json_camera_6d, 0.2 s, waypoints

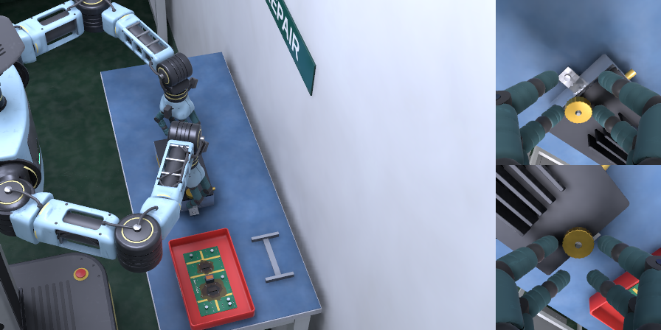R -149 78 1865, -3 64 77, 88 38 -29, 35, tips 19 -26 131, 19 25 131, -19 16 129, -19 -16 129. L -185 -91 2006, -3 64 77, 86 40 -30, 35, tips 19 26 131, 19 -25 131, -19 -22 129, -19 22 129. Base. Camera 2349, 3 -64 -77
{"right": {"position": [-0.149, 0.078, 1.865], "rotation": [0.478, -0.663, 0.577, 0.878, 0.385, -0.285], "gripper": 0.035, "thumb": [0.019, -0.026, 0.131], "index": [0.019, 0.025, 0.131], "middle": [-0.019, 0.016, 0.129], "ring": [-0.019, -0.016, 0.129]}, "left": {"position": [-0.185, -0.091, 2.006], "rotation": [0.502, -0.654, 0.566, 0.864, 0.401, -0.304], "gripper": 0.035, "thumb": [0.019, 0.026, 0.131], "index": [0.019, -0.025, 0.131], "middle": [-0.019, -0.022, 0.129], "ring": [-0.019, 0.022, 0.129]}, "base": [0.000, 0.000, 0.000]}

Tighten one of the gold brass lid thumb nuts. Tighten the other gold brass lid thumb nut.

{"right": {"position": [-0.138, 0.081, 1.865], "rotation": [-0.181, -0.757, 0.628, 0.983, -0.118, 0.142], "gripper": 0.036, "thumb": [0.018, -0.026, 0.131], "index": [0.019, 0.026, 0.131], "middle": [-0.019, 0.024, 0.131], "ring": [-0.019, -0.024, 0.131]}, "left": {"position": [-0.196, -0.094, 2.007], "rotation": [-0.136, -0.764, 0.631, 0.990, -0.085, 0.110], "gripper": 0.035, "thumb": [0.019, 0.026, 0.131], "index": [0.019, -0.026, 0.131], "middle": [-0.019, -0.026, 0.131], "ring": [-0.019, 0.025, 0.130]}, "base": [0.000, 0.000, 0.000]}
